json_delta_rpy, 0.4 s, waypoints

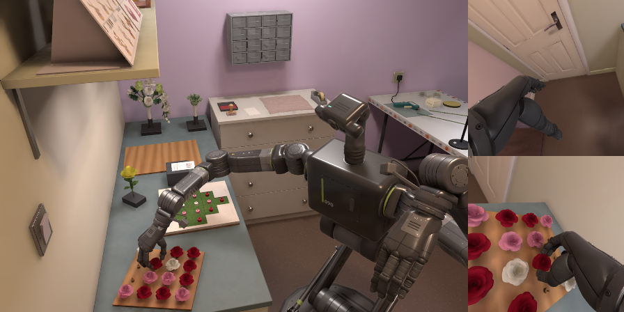R 623 -387 48, -1 1 -100, 100 1 -1, 37, tips 15 19 124, 24 69 126, 6 73 126, -10 40 66, -21 39 60. L 454 330 419, 0 0 -100, -100 0 0, 96, tips 15 12 123, 21 -106 124, 4 -106 125, -13 -107 122, -28 -104 102. Base. Camera 1027 518 973, -58 -66 -48, -75 67 -3

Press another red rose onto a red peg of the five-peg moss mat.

{"right": {"position": {"x": -9.4, "y": -9.5, "z": 53.9}, "grip": 0.25, "thumb": {"thumb_x": 0.1, "thumb_y": 9.6, "thumb_z": -0.8}, "index": {"index_x": -0.7, "index_y": -3.9, "index_z": -1.5}, "middle": {"middle_x": -0.1, "middle_y": -6.3, "middle_z": -1.6}, "ring": {"ring_x": 0.0, "ring_y": 0.0, "ring_z": -4.6}, "little": {"little_x": 0.8, "little_y": 1.0, "little_z": -4.3}}, "left": {"position": {"x": 0.1, "y": -0.8, "z": 0.3}, "rotation": {"roll": -0.2, "pitch": 0.1, "yaw": -0.1}}, "base": {"forward": -0.1, "left": -0.3, "turn_left": 0.0}}
